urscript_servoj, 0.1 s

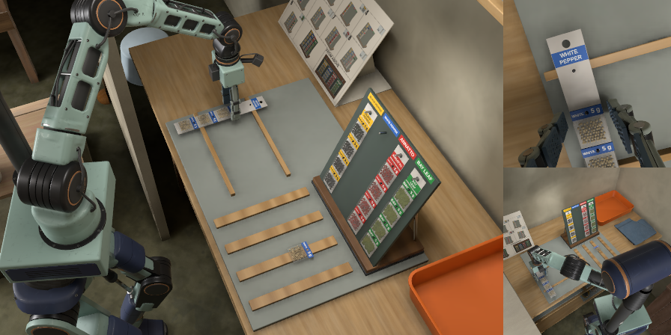R joints -72 54 -35 84 35 54 9, 400 436 51, -1 0 -100, 30 -95 0, 57. Torso joints 383. Base. Camera 416 -723 1303, 2 60 -80, 100 -7 -3
servoj([-1.2541, 0.9433, -0.6131, 1.4613, 0.6171, 0.9436, 0.1570])
rq_move(150)
set_torso([0.383])
set_base([0.000, 0.000, 0.0000])

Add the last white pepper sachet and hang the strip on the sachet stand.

servoj([-1.2644, 0.9291, -0.6421, 1.4807, 0.6334, 0.9544, 0.1308])
